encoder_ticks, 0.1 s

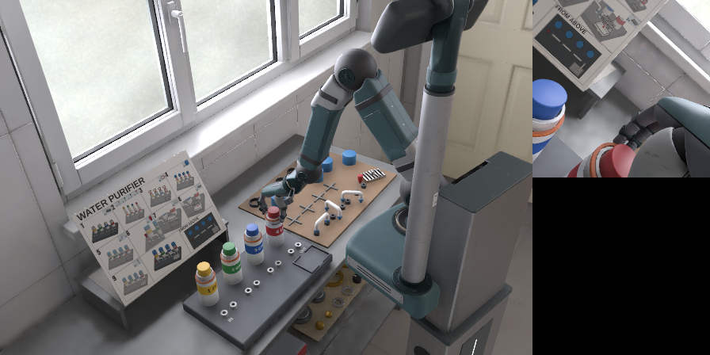R joints -18 29 135 -25 4, 488 160 147, 5 7 -100, 97 25 7, 51, tips 15 10 124, 21 75 125, 4 75 125. Torso joints 695. Base. Camera -541 889 1166, 67 -47 -57, -61 -79 -6
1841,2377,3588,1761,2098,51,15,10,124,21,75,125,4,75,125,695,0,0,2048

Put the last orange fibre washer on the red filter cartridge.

1840,2396,3574,1780,2099,36,15,22,123,21,69,124,4,70,124,695,0,0,2048
